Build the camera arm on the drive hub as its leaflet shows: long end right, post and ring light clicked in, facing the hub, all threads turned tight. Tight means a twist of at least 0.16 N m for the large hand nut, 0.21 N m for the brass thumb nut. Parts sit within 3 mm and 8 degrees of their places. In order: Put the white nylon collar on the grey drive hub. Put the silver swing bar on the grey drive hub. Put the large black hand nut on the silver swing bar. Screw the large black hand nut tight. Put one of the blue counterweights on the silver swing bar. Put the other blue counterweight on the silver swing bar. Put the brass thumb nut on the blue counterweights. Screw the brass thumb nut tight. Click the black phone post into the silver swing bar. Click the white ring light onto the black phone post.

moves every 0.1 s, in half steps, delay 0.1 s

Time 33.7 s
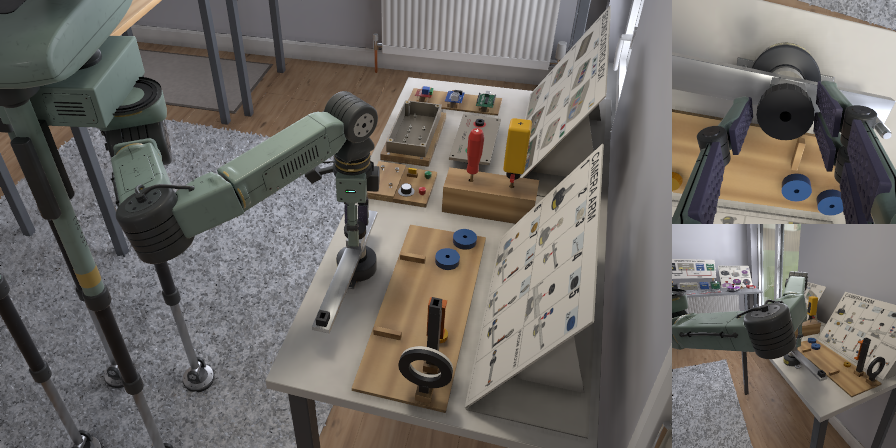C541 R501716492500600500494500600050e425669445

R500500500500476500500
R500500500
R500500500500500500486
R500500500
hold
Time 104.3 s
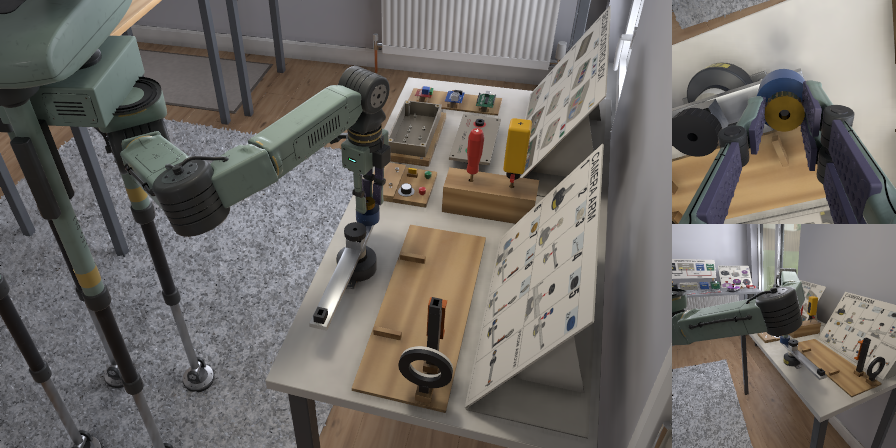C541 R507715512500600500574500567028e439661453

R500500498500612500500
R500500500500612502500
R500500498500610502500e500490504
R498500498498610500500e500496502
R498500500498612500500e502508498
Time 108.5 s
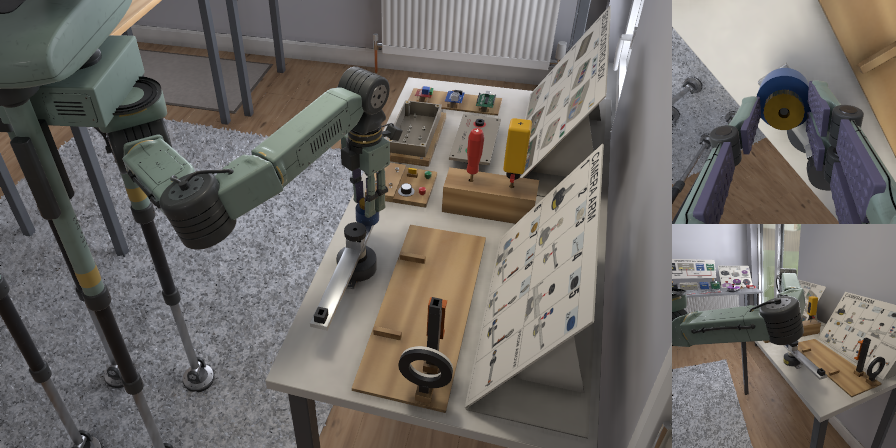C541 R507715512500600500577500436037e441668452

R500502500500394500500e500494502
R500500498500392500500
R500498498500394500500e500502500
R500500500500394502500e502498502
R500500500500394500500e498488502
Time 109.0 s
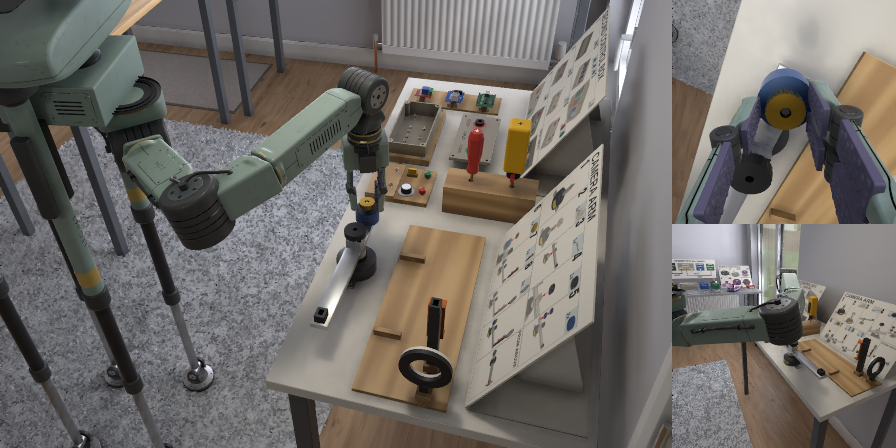C541 R507715511500600500596500530037e441669452

R500500500500392500500
R500500500500392500500e504510500
R502500500500402500500e498490502
R500500500500438500500
R498500500500480500500
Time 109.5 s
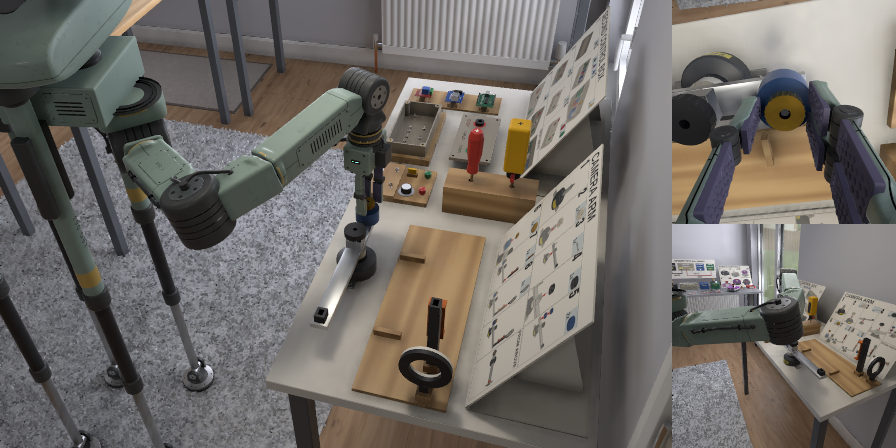C541 R507715511500600500532500595037e440667452

hold
R502500500500500500479
hold
R500500500
hold
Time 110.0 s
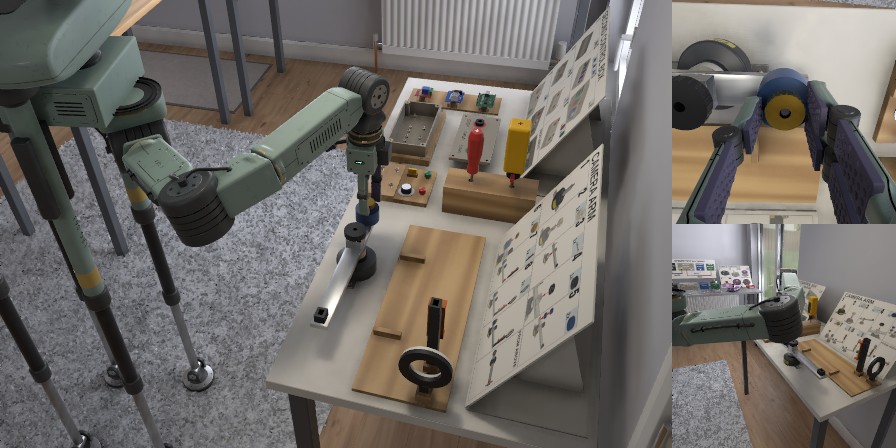C541 R507715512500600500528500596029e440668452

hold
hold
R500500498500508500500
R500500498500546500500
R498500498498588500500
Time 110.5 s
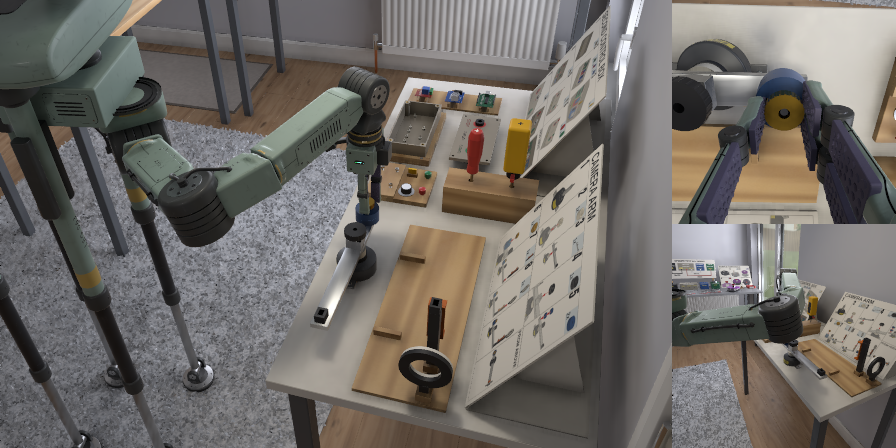C541 R507715512500600500534500594028e440667452

R498500500498608500500
R498500500500612500500
R500500500500610500500e492460508
R500500500500612502500
R500500500500612500500e494472508
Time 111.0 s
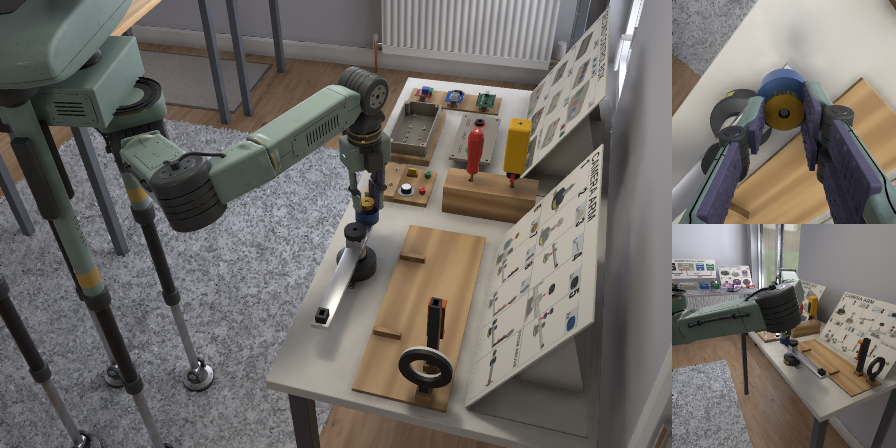C541 R507715512500600500598500522028e438657453

R500500500500610500500e498498500
R500500500500608500500
R500500500500608500500e502506498
R500500500500612500500
R500502500502612500500e498494502
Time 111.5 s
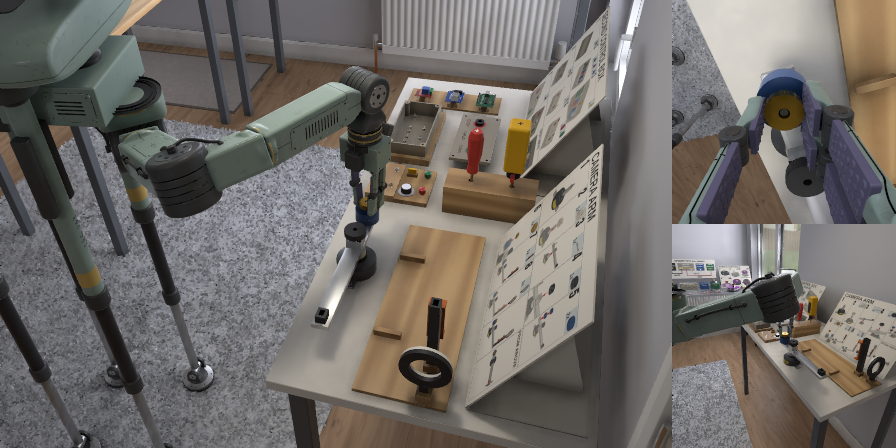C541 R507715512500600499569499428028e438656454

R500502500502612500500e500506498
R500502500500610500500
R500502500500610500500e502508498
R500500500502610500500e500510496
R500500500502610500500e502508498
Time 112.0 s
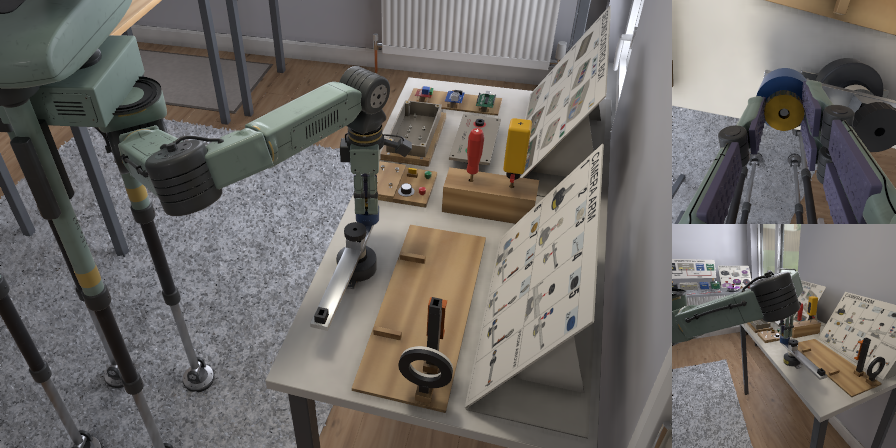C541 R507715512500600499472499404028e438656454

R502500500500610500500e500504498
R500502500500600500500
R500500498500586500500e498498500
R500500498500570498500e502518494
R500500498500558500500
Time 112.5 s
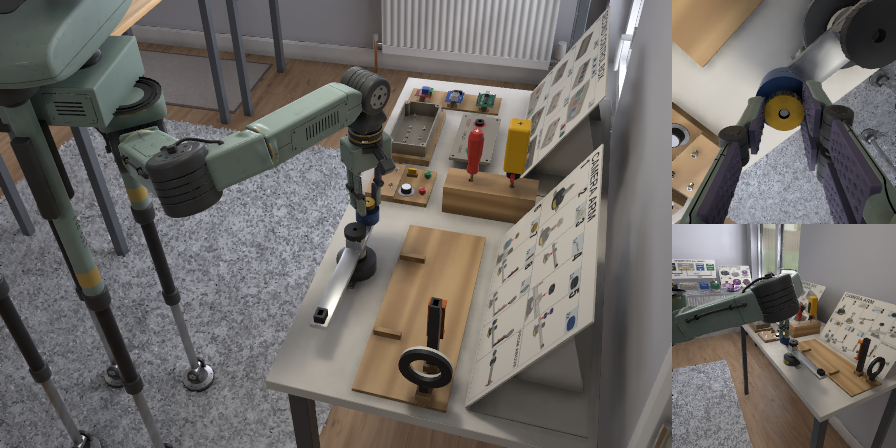C541 R507715512500600500407500463028e438657454

R500500500500546500500
R500500500500534500500
R498500500500520500500
hold
hold
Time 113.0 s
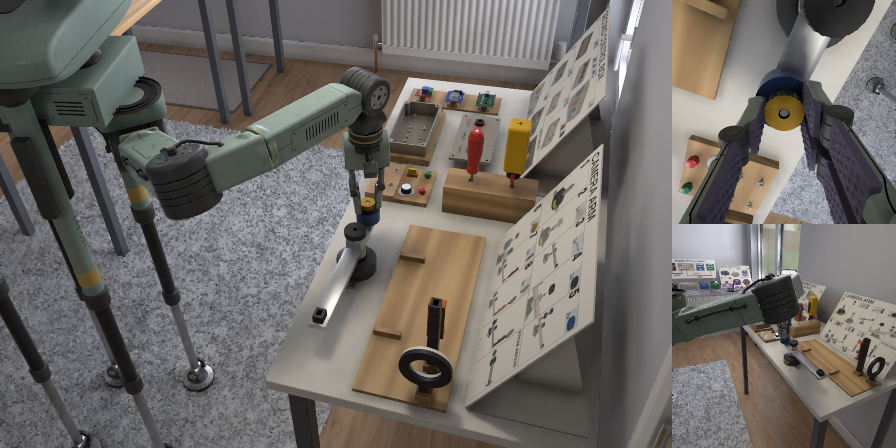C541 R507715512500600500400500493028e437656454

R500500500500502500510
hold
R500500500
hold
hold
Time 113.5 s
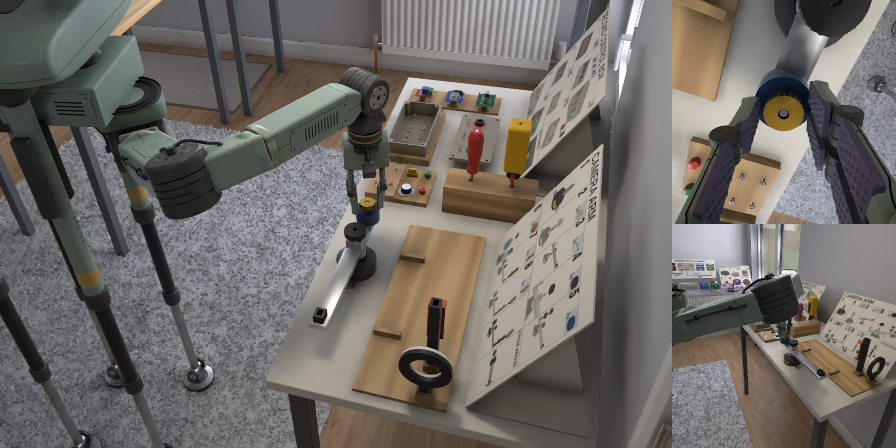C541 R507715511500600500400500494038e437656454

hold
R500470494496488492500
R503442480491474482500
R504434452485462473500e453504476
R506444422483456469500e436534459
R509460398481456469500e422540456
